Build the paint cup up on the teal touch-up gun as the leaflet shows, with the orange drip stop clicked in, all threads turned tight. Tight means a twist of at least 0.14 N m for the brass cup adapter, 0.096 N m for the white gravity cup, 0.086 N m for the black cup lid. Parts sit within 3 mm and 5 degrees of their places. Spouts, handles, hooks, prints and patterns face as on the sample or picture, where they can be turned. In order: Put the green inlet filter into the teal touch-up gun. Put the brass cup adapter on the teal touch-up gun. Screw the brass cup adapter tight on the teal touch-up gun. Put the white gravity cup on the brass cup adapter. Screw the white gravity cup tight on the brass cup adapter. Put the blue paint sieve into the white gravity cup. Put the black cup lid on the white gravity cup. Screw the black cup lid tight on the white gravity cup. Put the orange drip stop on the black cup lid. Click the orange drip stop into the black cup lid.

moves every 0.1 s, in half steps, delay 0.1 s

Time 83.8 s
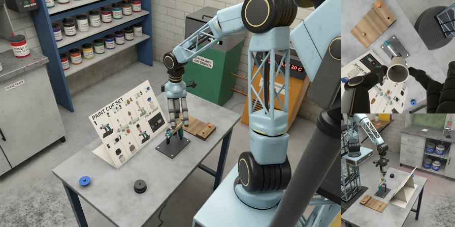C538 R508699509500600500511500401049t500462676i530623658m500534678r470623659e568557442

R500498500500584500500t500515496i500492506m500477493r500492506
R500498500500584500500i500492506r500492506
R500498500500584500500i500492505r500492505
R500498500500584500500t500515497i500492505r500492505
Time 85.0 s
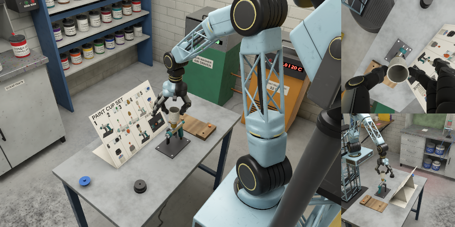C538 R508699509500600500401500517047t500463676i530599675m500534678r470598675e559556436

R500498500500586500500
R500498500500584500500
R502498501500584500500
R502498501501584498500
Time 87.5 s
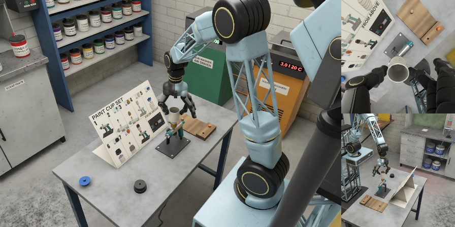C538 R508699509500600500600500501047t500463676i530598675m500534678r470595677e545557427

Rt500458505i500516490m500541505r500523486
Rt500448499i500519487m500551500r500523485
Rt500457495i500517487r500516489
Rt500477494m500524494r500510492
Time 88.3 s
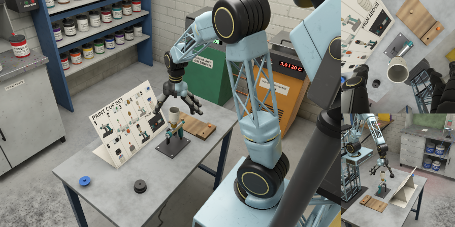C538 R508699509500600500600500500152t500408676i530624657m500589678r470625657e545557427

R498484499t500508500m500491500
R492470491500496500500t500509500m500490500
R483460483500492500500t500510500m500489500
R465456468500484500500t500509500m500489500
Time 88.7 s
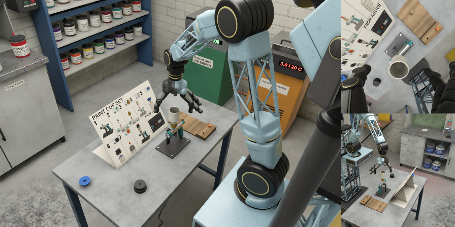C538 R507695508500600500600500502139t500417676i530624657m500579678r470625657e547556426

R449460452500476500500t500508500m500489500
R435470437500468500500t500506499m500489499
R427480431500464500500t500506499m500489499
R423486427500462500500t500507499m500489500
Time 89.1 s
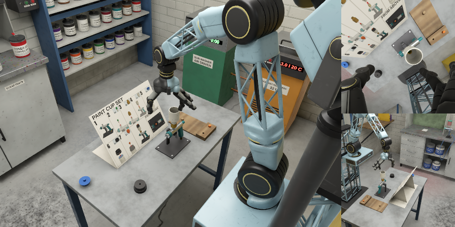C538 R496688498500600501598500521116t500426676i530624657m500566678r470625657e550553419

R422486429500462500500t500508500m500489501
R423486430497462500500t500509500m500488501
R421486433497462500500t500509500m500488499
R418488436499462502500t500509500m500489495
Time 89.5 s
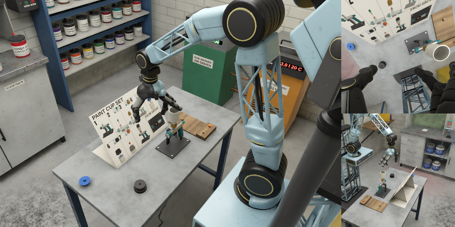C538 R479685483501600500589499547095t500434676i530624657m500553679r470625657e550553415

R417486440500462500500t500509500m500489490
R416486445500462500500t500509500m500489486
R412486449499464502500t500510500m500490486
R411486451499464502500t500510499m500490491
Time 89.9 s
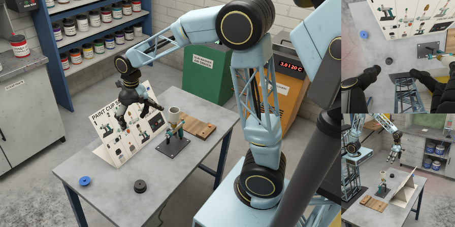C538 R462682471501600501572499569070t500444676i530624657m500537667r470625657e545554413

R408484454499462502500t500510494m500490496
R404486458499462502500t500511489m500490499e456518512
R403486463499462502500t500511485m500494500e452520517
R404488468500462500500t500511486m500495499
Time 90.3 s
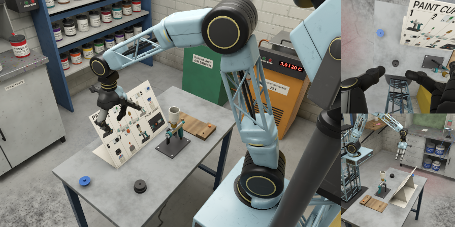C538 R442679461500600500551499586045t500457669i530624657m500526660r470625657e536557414

R400492470500462500500t500510491m500498500
R400504470499464502500t500508496m500498500
R401516471499464502500t500506499
R410536476500466503500t500505501
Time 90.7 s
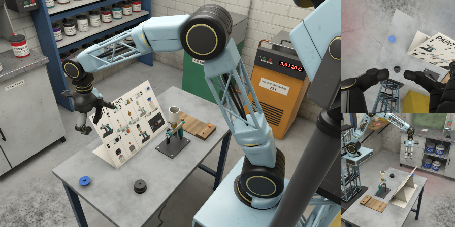C538 R421678455501600500526499597031t500468657i530624657m500523660r470625657e523563417

R419556478500470503500t500506501
R436578483499478502500t500503499i500499501m500496498r500499501
R453592487499484502500t500501500i500501500m500500499r500500499
R471602494500490503500
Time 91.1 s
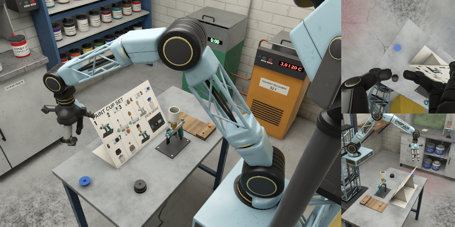C538 R406691451501600500506500600024t500473658i530624657m500521659r470624657e508573420

R485606496t500503499i500497503m500496498r500499501
R496610499502498501500t500501500i500499501m500501501r500503497
R500612500t500502500i500499501m500499500r500504497
R502610501i500501499m500503502r500504496
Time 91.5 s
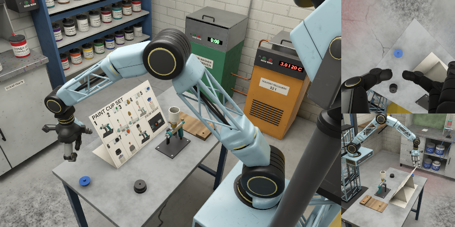C538 R402713450501600500502500600022t500474657i530624658m500520659r470622660e498581423

R503608503m500502501
R502604501r500502498
R502598501
R500582500e472540518
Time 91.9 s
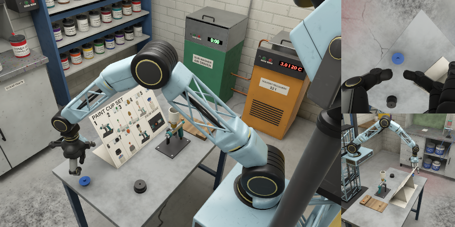C538 R402736450501600500502500600024t500475658i530624657m500522660r470625657e489591425

R500566500e479534516
R502544501e485522508
R503526500
hold
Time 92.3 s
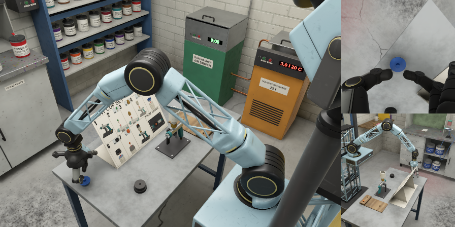C538 R402748450501600501502499600024t500475658i530624657m500522660r470625656e484598428

R500502500
hold
hold
hold
R502510501
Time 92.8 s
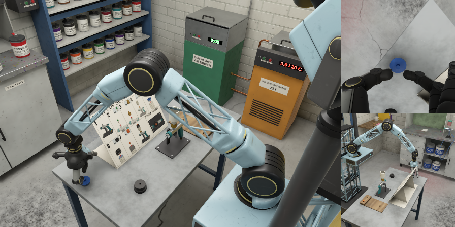C538 R402749450500600501502499600024t500475658i530624657m500522660r470625656e483599428

R502522501
R499534502499500502500
R499536502
R502530501
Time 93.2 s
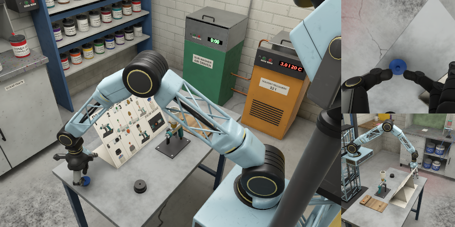C538 R402753450500600500502500600024t500475658i530624657m500522660r470625656e482601429

R500522500
R500512500
hold
hold
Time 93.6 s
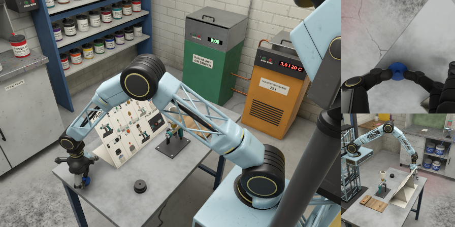C538 R402758450500600500502500600023t500475657i530624657m500522660r470625656e480604429

hold
Rt500502500m500499500
Rt500505500m500496500
hold
Rm500496500
Rt500503501m500496501
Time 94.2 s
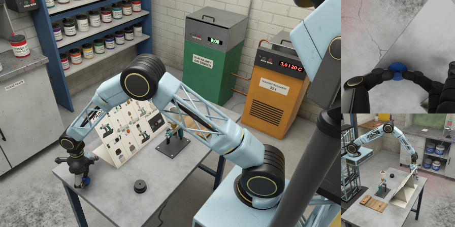C538 R402758450500600500502500600016t500479657i530624657m500519660r470625656e480604429

Rt500503501m500496501
Rm500496500
Rt500498500m500495500
Rt500499500m500499500
Rt500501499i500498502m500497498r500497503
Rt500504498i500493506m500496497r500493506
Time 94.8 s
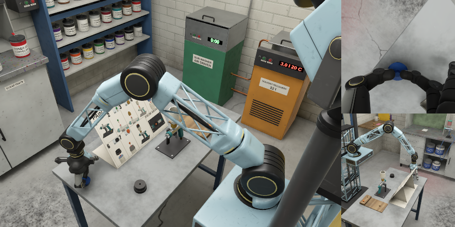C538 R402758450500600500502500600010t500480658i530624657m500514660r470625656e480604429

R500498500
R500490500t500504499i500492506m500495498r500493506
R500476500i500492506r500492506
R500462500i500492506r500492506
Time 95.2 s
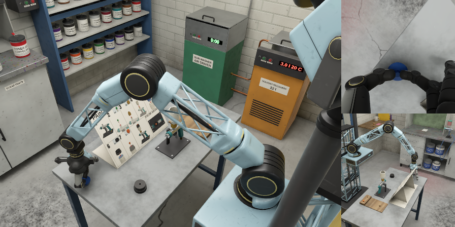C538 R402757450500600500502500600008t500482657i530618663m500514659r470619662e480604429

R500442500i500492505r500492506
R500422500i500492505r500492505
R501404498i500492505r500492505
R500394500i500492505r500496502
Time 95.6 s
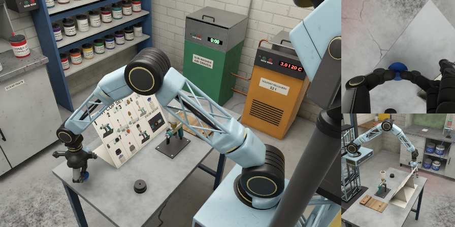C538 R402746450499600500502500600008t500482658i530608670m500514660r470610669e484597428

R500388500i500492504r500495503
R502388501
R503388503r500495503
R508388506500496497500i500496501r500497501
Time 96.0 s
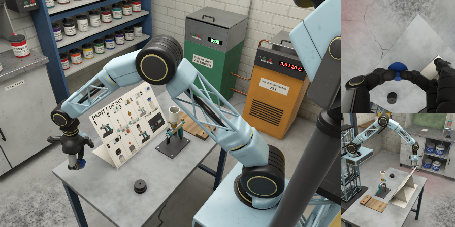C538 R403723450499600500502500600008t500482658i530599675m500514660r470603673e494586424

R518390510500492497500
R527394515498488499500e557456504
R539404522500482500500i500499501r500497501e562456508
R552414531500476500500r500496502
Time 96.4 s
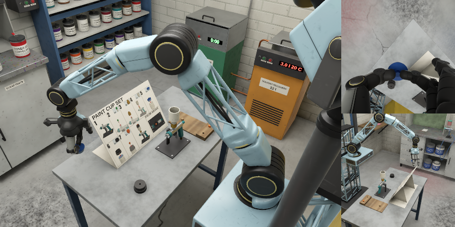C538 R406700452499600500497500600008t500482658i530595676m500514660r470600674e504576423

R568430537498470499500
R579444543500468497500
R586464549500464497500
R586480549498462499500
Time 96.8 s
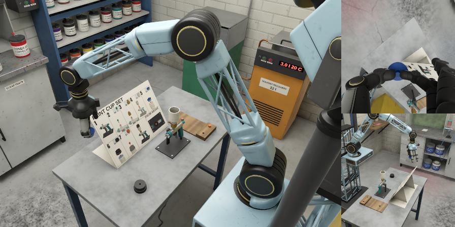C538 R419685459499600500477499597008t500482658i530594677m500514660r470596676e519567424

R588492551498462499500
R588498551501462498500
R589502549501462498500
R589502549501462498500
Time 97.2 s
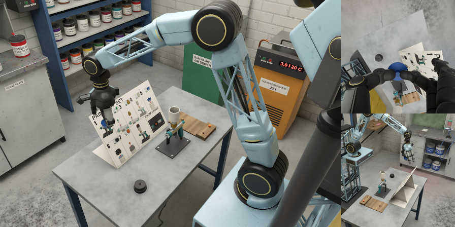C538 R437682470499600500451500587008t500482658i530594677m500514660r470596676e532561426

R590502552498462499500
R588502551498462499500
R588504551501462498500
R589504549501462498500
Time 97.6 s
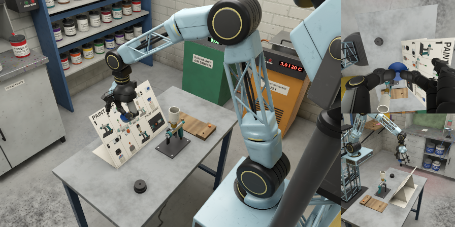C538 R456683480499600500429500570008t500482658i530594677m500514660r470596676e543557427

R589502549501460498500
R588502551501460498500
R588504551500462497500
R588504551498462499500
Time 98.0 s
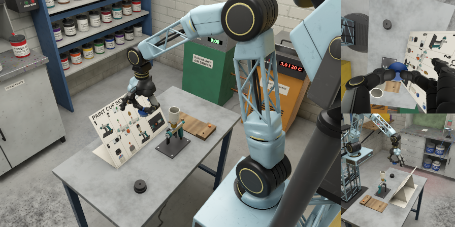C538 R474683491499600501412499547008t500482658i530594677m500514660r470596676e552555427

R588502551500462500500
R589502549501462498500
R583506547501464498500
R578512545501466498500
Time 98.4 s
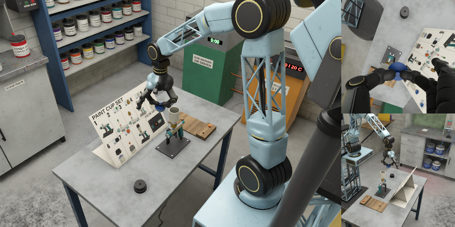C538 R493684501500600500402500521008t500482658i530594677m500514660r470596676e558554427

R563520534501474498500
R543524523501482498500
R521524512501490498500
R509518505
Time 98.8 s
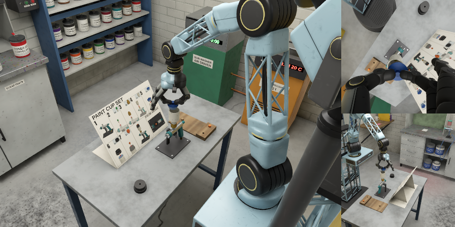C538 R506688508500600500400500502008t500482658i530594677m500514660r470596676e562554429

R502510501
R500504500500500500500
hold
hold
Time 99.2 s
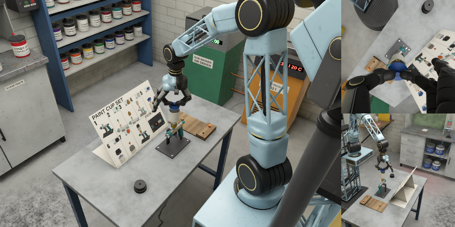C538 R507690509500600501400500500008t500482658i530594677m500514660r470596676e561554431

hold
hold
hold
R500502500498500499500
R499506502
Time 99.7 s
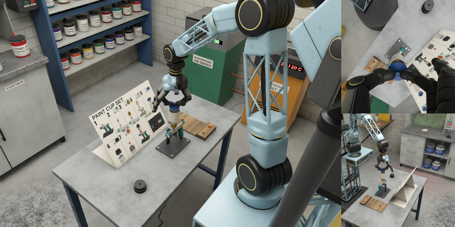C538 R507690509500600501400500500008t500482658i530594677m500514660r470596676e561554431

R499512502
R500514500
R501516498
R500520500
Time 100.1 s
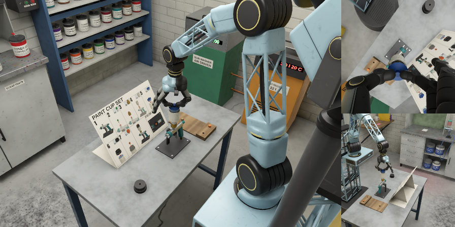C538 R507693509501600500400501500008t500482658i530594677m500514660r470596676e560555433

R500520500
R500516500
hold
R500502500
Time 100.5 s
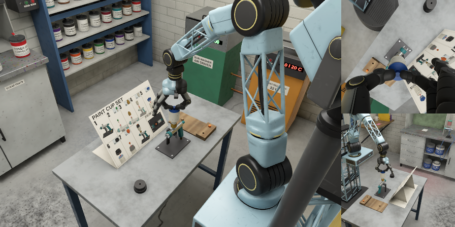C538 R507696509501600500400501500008t500482658i530594677m500514660r470596676e559556435

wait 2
Rm500496499r500499500
R500500500500502500500t500501500m500499500
Rt500499500m500501500r500501500
Rr500501500
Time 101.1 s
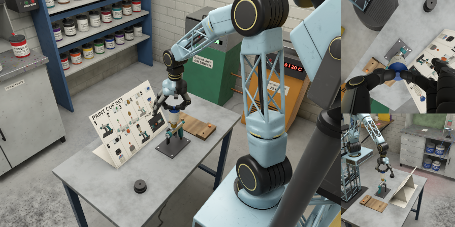C538 R507697509501600500400501501008t500482658i530594677m500514660r470595676e559556435

Rt500499500m500501500
R500500500t500498500m500501500
R500494500t500496500m500503500
R498484499t500492501i500510495m500509500r500509495
R498466496t500490500i500517491m500511500r500516491
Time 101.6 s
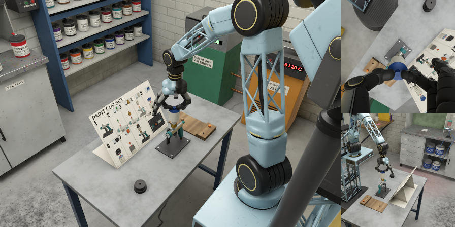C538 R507696509501600500400501501014t500479658i530594677m500517660r470596676e559556434

R499456489500496500500t500489501i500517491m500512500r500517490
R498464472500488500500t500489500i500516489m500512500r500516489
R493486452500482500500t500488505i500513490m500512504r500513490
R489520433498474499500t500488510i500511491m500512509r500511491
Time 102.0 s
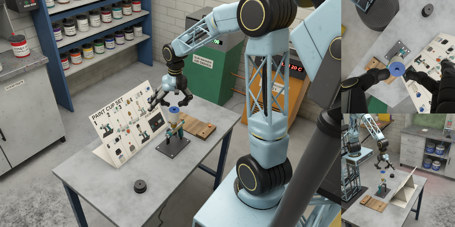C538 R507689505500600500400500495039t500468658i530614666m500530660r470615665e562553429

R486546420498468499500t500490510i500509493m500509510
R483562415499464502500t500496506
R481564414499464502500r500502498
R480566415500464500500t500500501
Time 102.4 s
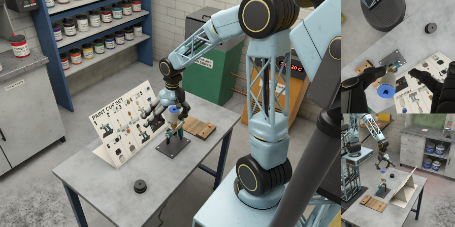C538 R503698489500600500404500472061t500457668i530625657m500541670r470623658e562552424

R475566418500464500500t500500499
R468566420499464502500t500501498
R462566424499464502500t500500499
R456566429499464502500e459518536
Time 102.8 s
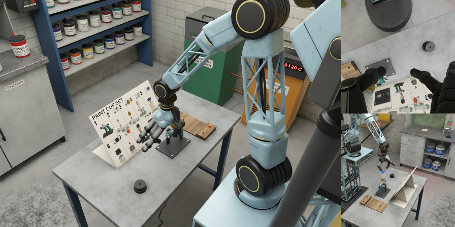C538 R498712472501600500414501448061t500457668i530625657m500541671r470624657e557553426

R449566431500464500500e448524540
R442566435500464500500t500499500
R438566440499464502500
R434564445500466503500
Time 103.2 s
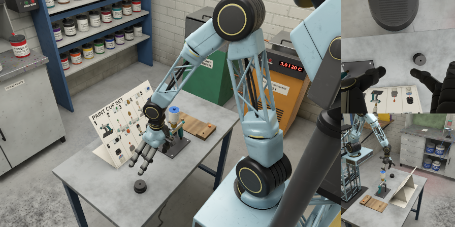C538 R487726458501600500431501428061t500457668i530625657m500541671r470624657e546558434

R433562446500466503500
R436562449499468502500
R443562452499470502500
R457558467500478503500
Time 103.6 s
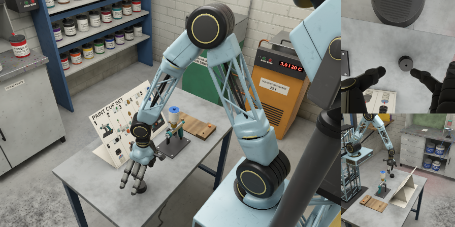C538 R473740447501600500450500413061t500456668i530625657m500541671r470624657e529567439

R472550477500486503500
R486536488
R495522496500498500500
hold
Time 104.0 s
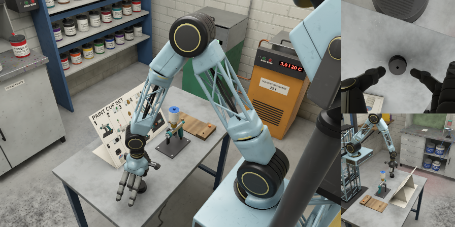C538 R468749442500600500458500409061t500456668i530625657m500541671r470624657e516574440

R500502500
hold
hold
hold
R502510501
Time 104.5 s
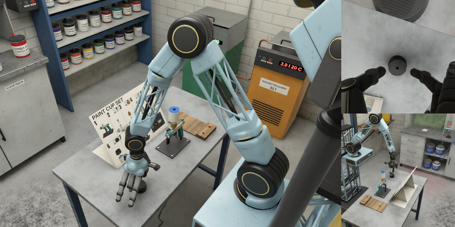C538 R468750442500600500458500409061t500456668i530625657m500541671r470624657e515575440

R502520501
R502528501
R499528502500500503500
R502526501
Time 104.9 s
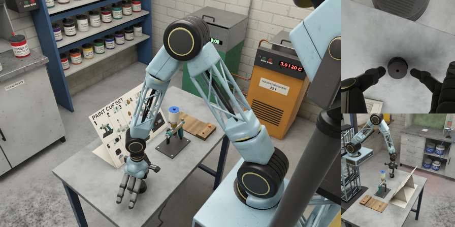C538 R468754443500600500458500409061t500456668i530625657m500541671r470624657e512577441

R500520500
R500510500
hold
hold
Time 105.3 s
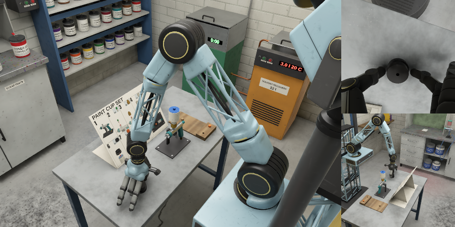C538 R468758443499600500458500409061t500456668i530625657m500541671r470624657e509580441

Rt500502497m500498497
Rt500505492m500495492
hold
Rm500496492
Rt500502497m500496496
Rm500495497
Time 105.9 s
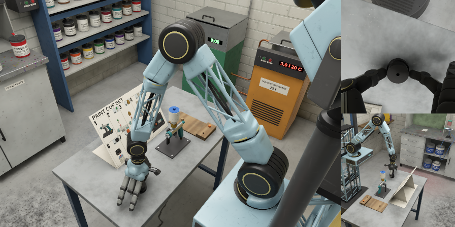C538 R468758443499600500458500409051t500461661i530625657m500536663r470624657e509580441

Rt500501502m500498500
Rt500501506i500497502m500494499r500496503
Rt500505505i500493506m500490498r500493506
Rt500506503i500492507m500489497r500492506
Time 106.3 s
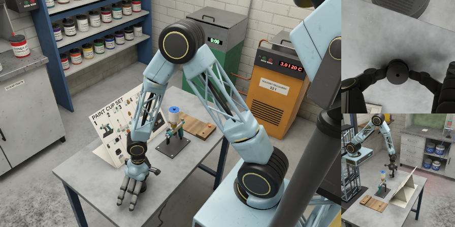C538 R468758443499600500458500409049t500462661i530624658m500534661r470624657e509580441

Rt500508498i500492506m500487495r500492506
R500496500t500511491i500492506r500492506
R500488500i500492506m500488496r500492505
R503472503500498500500i500492505r500492505
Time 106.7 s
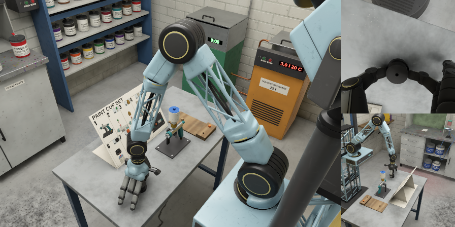C538 R468757443499600500458500409045t500462664i530614666m500531660r470614665e509579441

R506458508500496500500t500509494i500492505r500492505
R513442522500492500500i500495503r500493504
R520432535498486499500i500494503m500488497r500493504
R528428547498482499500i500494503r500493504e583458513
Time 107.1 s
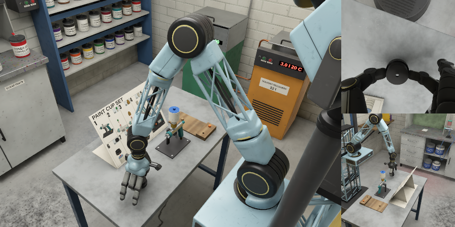C538 R469749444499600500461500408047t500461661i530606671m500531660r470605670e517574441

R533430554500478500500
R533432554500476500500i500495502r500495503
R535432558500476500500i500495502r500495503
R535432561500478497500
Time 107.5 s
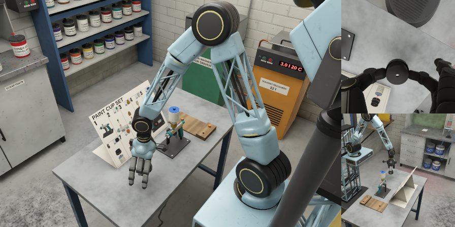C538 R475734455499600500476500403047t500461660i530600674m500532660r470599674e535566444

R535430558500478497500i500497501
R535428558500476500500
R538426563500474500500
R540424565500474500500
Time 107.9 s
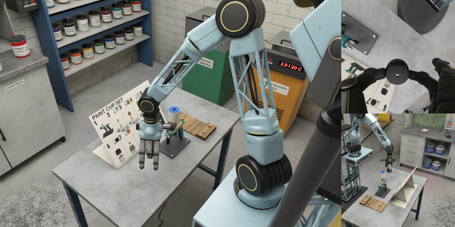C538 R483720467499600500493500400047t500461660i530595676m500532660r470595676e552560442

R538424566501474498500
R538422566501472498500
R538422566498472499500
R538422566498474499500
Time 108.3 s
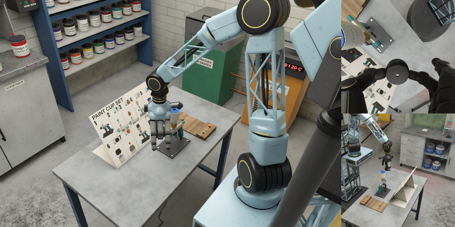C538 R491703481499600501512501401047t500461660i530595676m500532660r470595676e564555436

R538422566501474498500
R540424565501474498500
R541428566500472500500
R541442569500472500500
